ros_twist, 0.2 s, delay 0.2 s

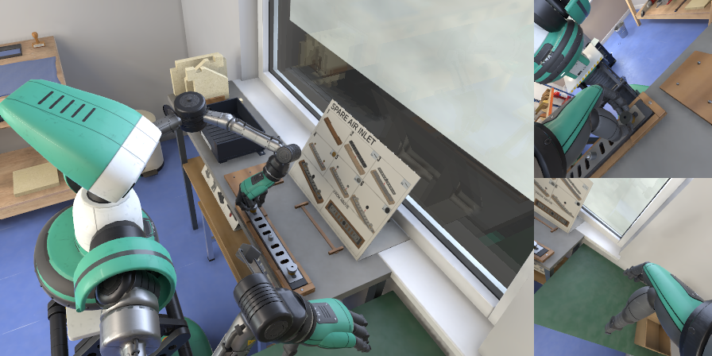R 329 -498 332, 0 0 -100, 100 0 0, 96, tips 15 -12 123, 21 106 124, 4 106 125, -13 107 122, -28 104 102. L 439 91 53, 1 0 -100, 98 -20 1, 22, tips 16 -28 125, 24 -64 125, 6 -64 125, -10 -43 56, -22 -42 51. Base. Camera 122 -771 981, 29 69 -67, 92 -39 0

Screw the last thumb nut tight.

right_twist: {linear: {x: 0.000, y: 0.000, z: 0.000}, angular: {x: 0.00, y: 0.00, z: 0.00}}
right_gripper: {position: 0.096}
right_thumb: {thumb_x: 0.000, thumb_y: 0.000, thumb_z: 0.000}
right_index: {index_x: 0.000, index_y: 0.000, index_z: 0.000}
right_middle: {middle_x: 0.000, middle_y: 0.000, middle_z: 0.000}
right_ring: {ring_x: 0.000, ring_y: 0.000, ring_z: 0.000}
right_little: {little_x: 0.000, little_y: 0.000, little_z: 0.000}
left_twist: {linear: {x: -0.003, y: 0.000, z: 0.001}, angular: {x: -0.02, y: -0.03, z: 1.67}}
left_gripper: {position: 0.029}
left_thumb: {thumb_x: 0.000, thumb_y: 0.019, thumb_z: 0.002}
left_index: {index_x: -0.001, index_y: -0.013, index_z: 0.000}
left_middle: {middle_x: 0.000, middle_y: -0.005, middle_z: 0.000}
left_ring: {ring_x: 0.000, ring_y: 0.000, ring_z: 0.000}
left_little: {little_x: 0.000, little_y: 0.000, little_z: 0.000}
cmd_vel: {linear: {x: 0.000, y: 0.000}, angular: {z: 0.00}}
